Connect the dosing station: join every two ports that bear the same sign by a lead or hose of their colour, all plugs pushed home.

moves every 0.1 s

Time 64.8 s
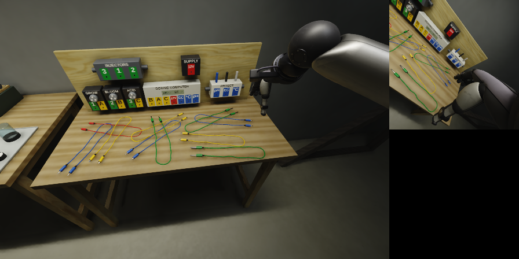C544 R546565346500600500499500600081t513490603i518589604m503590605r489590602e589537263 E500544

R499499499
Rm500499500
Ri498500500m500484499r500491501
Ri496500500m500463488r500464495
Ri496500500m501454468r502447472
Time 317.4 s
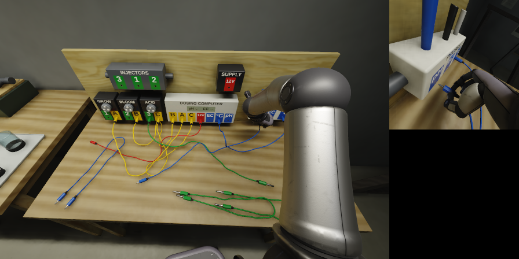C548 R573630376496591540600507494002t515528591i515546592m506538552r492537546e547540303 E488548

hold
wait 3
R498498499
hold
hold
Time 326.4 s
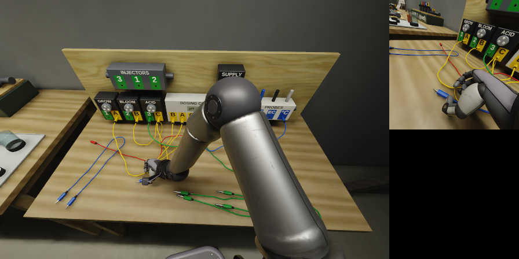C548 R452646318449583478460500592013t514522590i514557592m506536562r492534555e515543301 E488548

R489518496
R495517498
R498514498
R499509499
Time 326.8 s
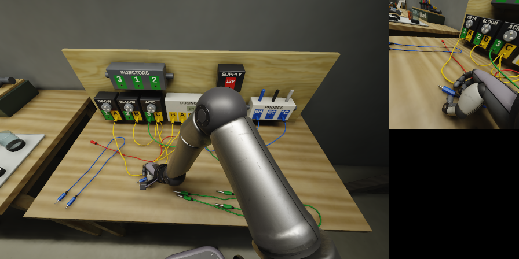C548 R449651317449583478460500592013t514522590i514557592m506536562r492534555e511548302 E488548

hold
hold
Rt501504500i501495500
Rt501505500
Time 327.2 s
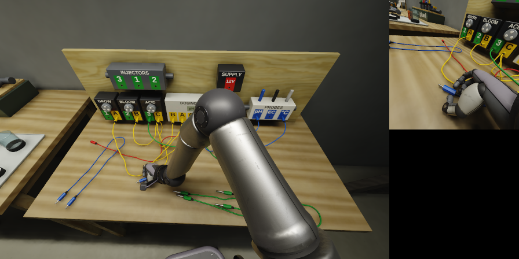C548 R449652317449583478460500592010t514523590i515555592m506536562r492534555e511549303 E488548

Ri501495500
R500500499i500495500
Ri500494500
Rt500501500i501494499
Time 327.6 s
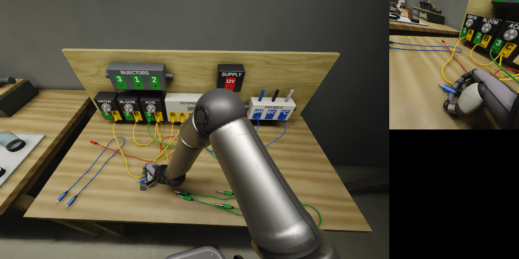C548 R449652317449583478460500592004t515527590i515550593m506536562r492534555e511549302 E488548

Rt500502500i501494499
Rt500501500i500499499
Rt500503499i500495498
Rt501507497i502491496m500500498r500500498
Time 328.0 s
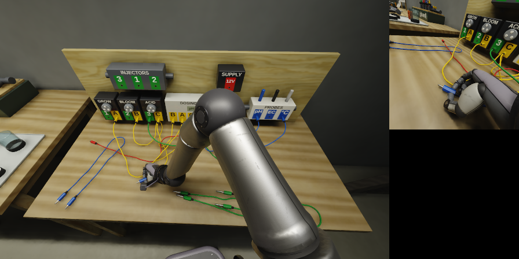C548 R450652317449583478460500592002t515527590i515548592m506536562r492534555e511549303 E488548

Rt501509495i502489494m500500497
Rt501510495i502489494r500500498
Rm500500497r500500498
R500498499r500500498
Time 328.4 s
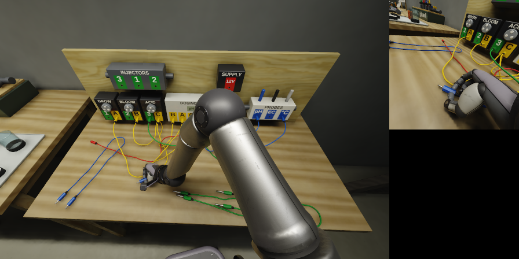C548 R450652317449583478460500592001t515528590i515547592m506536558r492534552e511549303 E488548

R500496500m500500497r500500498
R499494500
R499493500m500500497r500500498
hold
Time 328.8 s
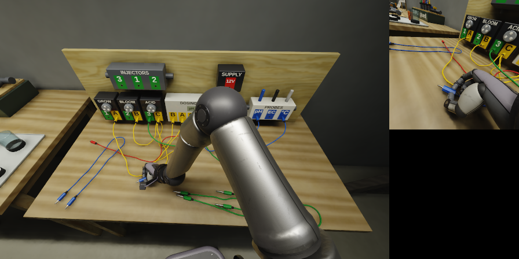C548 R449650317449583478460500592001t515528590i515547592m506536555r492534550e511548302 E488548

hold
Rm500501499r500501498
hold
hold
R500489499t502516492i503484490r500501499
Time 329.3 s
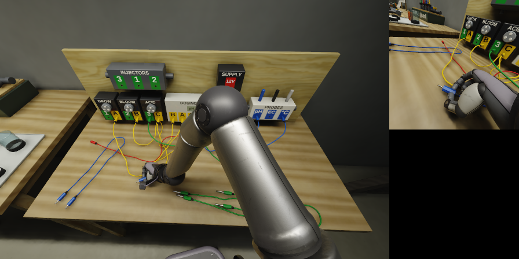C548 R449650317449583478460500592002t515528590i515547592m506537553r492535548e511547302 E488548

R500477499500500501500t503522486i505479483
R501465499498500505500t503523485
R501458499496500509500i505478482
R502449501494502513500m500501499e545479501
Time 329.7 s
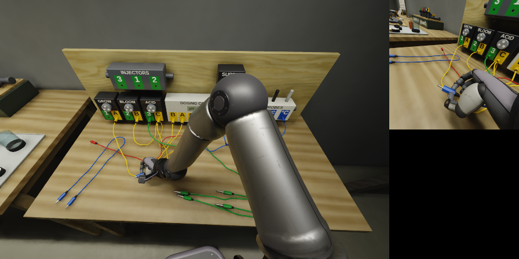C548 R450639317444579476460500592001t514528591i515547593m506537553r492536547e517541301 E488548

R504443504493505516500t503520488i505481486r500500499e550479499
R508444509492513515500t502515491i503484489m500501498r500501498e541476491
R511450514491522513500t502511494i503488492m500500499e525472483
R513460518491529509500r499500500
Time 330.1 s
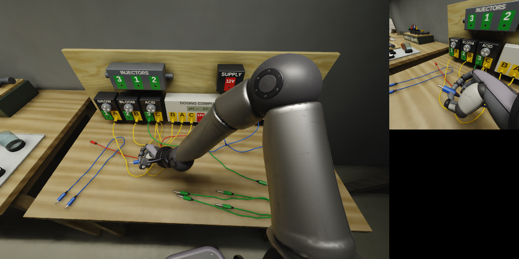C548 R452620321428566480476503597002t515528591i515547593m506538552r492537546e531533298 E488548

R515468519492533506500r500500501
R518475520493534504500
R522479520494535504500t502513493i503487491m500500501
R528482520495535504500t502515492i504485490
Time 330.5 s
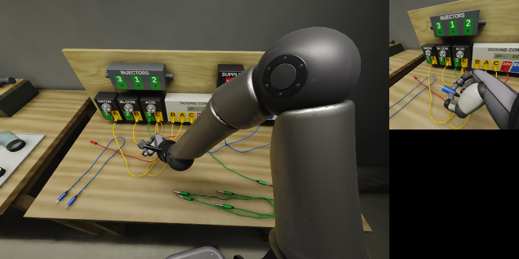C548 R458611329421561505515511598002t515528591i515547592m506538552r492537547e528523289 E488548

R534485520496535503500t502518490i504483488
R543490520498535501500t503520488i505481486
R550495520499535499500t503521487i505479484
R558501518499534497500t504523484i506478481e483492478
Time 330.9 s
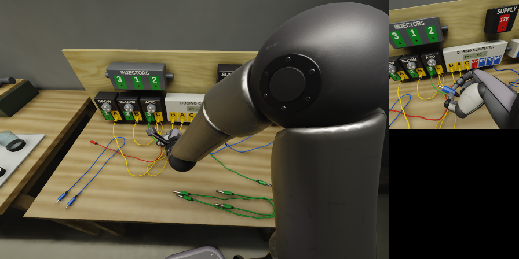C548 R471608336426560531548515587002t514528591i515547593m506538553r492537547e523517279 E488548

R563507517499532496500e485496485
R566513514498529494500
R566517513498527493500
R566519513497526492500
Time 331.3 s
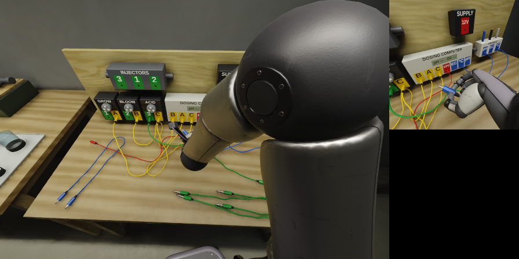C548 R493611342445565552576513564002t514528591i515547593m506538553r492537547e519516276 E488548

R565521512496526493500e502510518
R565521512495528493500e506512522
R565523512494529494500e505514524
R564523514493531495500
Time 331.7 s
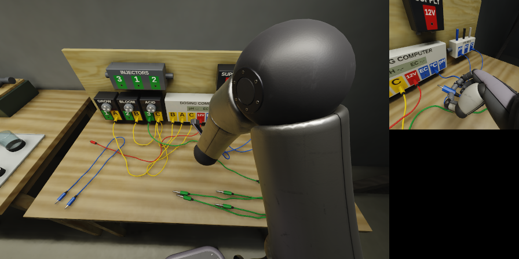C548 R516619347468571563593509537002t514528591i515547593m506538553r492537547e520520282 E488548

R562523515492531497500
R555523521490529498500
R547523527488525498500
R531523533486516499500t503523485i505478483
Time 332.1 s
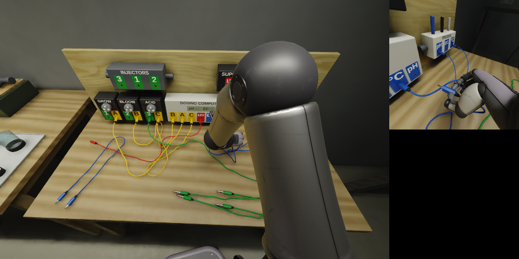C548 R538628355494580560600507500002t514528591i515547593m506538553r492537547e522527291 E488548

R516520534486508500500t503521487i505480485
R506513524490503500500t502517491i504483489m500500499r500500499
R501506512t502514493i503485491
Rt502515492i503484490
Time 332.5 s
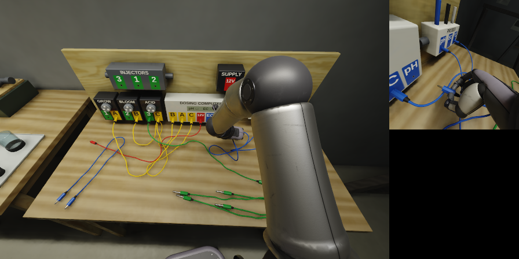C548 R540633362497586551600507494002t514528591i515547593m506538552r492537546e528534299 E488548

Rr500500501
Rt502516491m500500501
Ri503484489
Rt502517490i503484488
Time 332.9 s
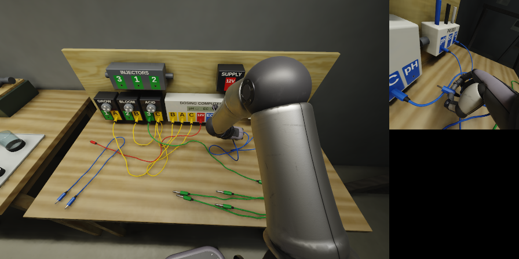C548 R540633362497586551600507494002t514528591i516546593m506538552r492537547e528534299 E488548

Ri503483488
R499498499t503518490
hold
hold
hold
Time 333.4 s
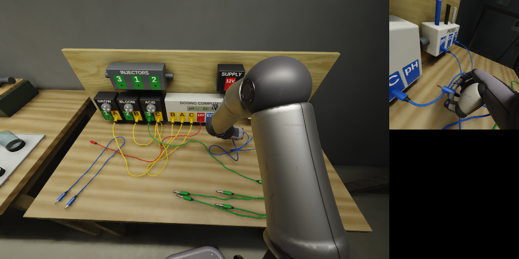C548 R540633362497586551600507495002t514528591i516546593m506538553r492537547e528534299 E488548

R500501510500501500500
R500502521
R500504531501502500500
R500505533501502500500
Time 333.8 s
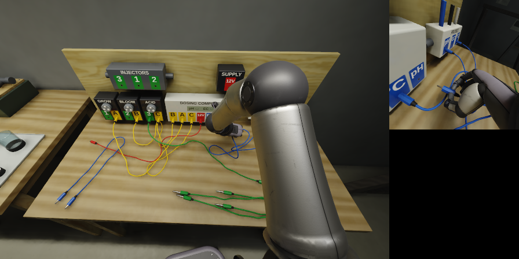C548 R540634368497586551600507493002t514528591i516546593m506538553r492537547e530537302 E488548

R500505527501502500500
R500506519501502500500t503519489i504482487
R500507512
R500508507
